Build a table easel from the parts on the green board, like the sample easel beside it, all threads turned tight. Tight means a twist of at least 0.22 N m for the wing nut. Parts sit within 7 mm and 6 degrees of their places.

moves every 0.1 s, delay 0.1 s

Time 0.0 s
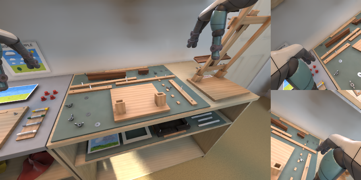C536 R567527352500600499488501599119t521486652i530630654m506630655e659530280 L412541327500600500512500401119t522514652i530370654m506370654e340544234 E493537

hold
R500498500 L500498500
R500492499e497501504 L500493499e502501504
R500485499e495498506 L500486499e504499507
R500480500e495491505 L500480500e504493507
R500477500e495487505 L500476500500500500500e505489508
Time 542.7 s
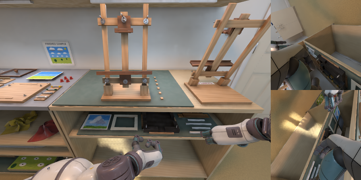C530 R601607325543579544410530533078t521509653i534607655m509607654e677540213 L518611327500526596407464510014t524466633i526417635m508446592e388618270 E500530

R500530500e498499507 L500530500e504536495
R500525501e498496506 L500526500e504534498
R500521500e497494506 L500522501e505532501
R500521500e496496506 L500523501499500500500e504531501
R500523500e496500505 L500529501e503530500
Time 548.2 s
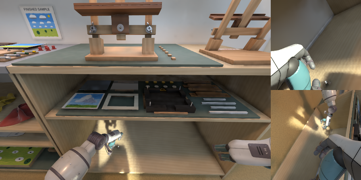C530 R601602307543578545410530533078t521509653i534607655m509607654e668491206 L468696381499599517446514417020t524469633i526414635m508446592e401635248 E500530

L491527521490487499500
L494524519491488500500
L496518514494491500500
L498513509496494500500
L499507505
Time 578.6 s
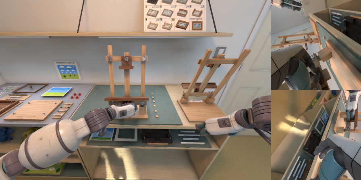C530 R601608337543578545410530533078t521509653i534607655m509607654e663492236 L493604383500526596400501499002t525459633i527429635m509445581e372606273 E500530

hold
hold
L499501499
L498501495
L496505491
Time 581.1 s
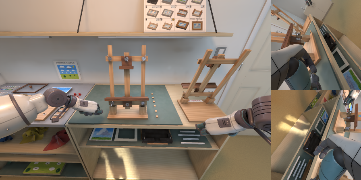C530 R601608338543578545410530533078t521509653i534607655m509607654e663492236 L439620380497588547401503489002t525459633i527429635m509445581e348567264 E500530

L482502519482497499500
L482505520482497499500
L483506520482498499500
L487510519483498499500
L490513518486498500500
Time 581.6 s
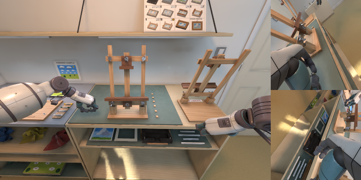C530 R601608337543578545410530533078t521509653i534607655m509607654e663492236 L429623388499599515401502485002t525459633i527429635m509445581e358568278 E500530

L494515514491499500500e518501521
L497514509496499501500
L499508504499499501500
hold
hold
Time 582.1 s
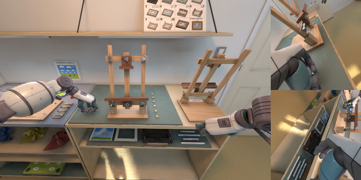C530 R601608337543579545410530533078t521509653i534607655m509607654e663492235 L426629394500600499402500482002t525459633i527429635m509445581e366570288 E500530

hold
L500506501
L500511500
L500511500
L499506500
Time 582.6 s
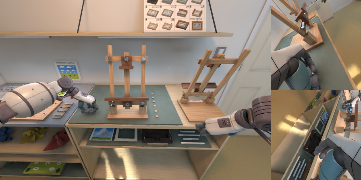C530 R601608337543579545410530533078t521509653i534607655m509607654e663492235 L426631394500600500402500482002t525459633i527429635m509445581e366571288 E500530

hold
L500501500
hold
hold
Lt500498500
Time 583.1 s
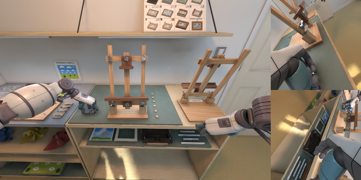C530 R601608338543578545410530533078t521509653i534607655m509607654e663492236 L426633394500600500402500482002t525459633i527429635m509445581e366571288 E500530

Lt500499500i500501500
Lt500501500i500499500
hold
Lt500502500i500498500
Lt500502500
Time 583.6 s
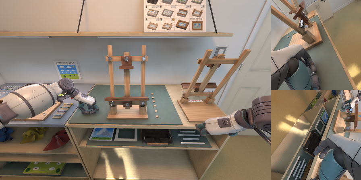C530 R601608337543579545410530533078t521509653i534607655m509607654e663492235 L426633394500600500402500482003t525460633i527428635m509445581e366571288 E500530

Lt500503500i499496500m500500501
Lt500506500i499492500m500501506
Lt500508502i499490500m500500507
Lt500505500m500500508
Lt500502500m500500506
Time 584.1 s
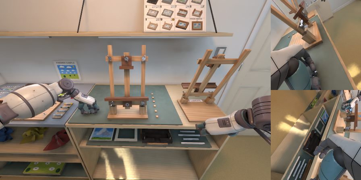C530 R601608337543579545410530533078t521509653i534607655m509607654e663492235 L426633394500600500402500482013t525466634i526420635m509446586e366571288 E500530

Lm500500505
Lm500500503
hold
hold
L499500502
L498500505
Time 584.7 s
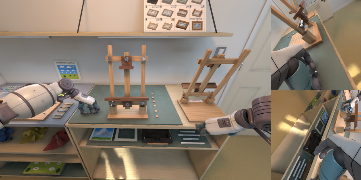C530 R601608337543579545410530533078t521509653i534607655m509607654e663492235 L426633394500600500402500482017t524468634i526417635m508445593e366571288 E500530

L498500504
hold
L500502500
L500503500
hold
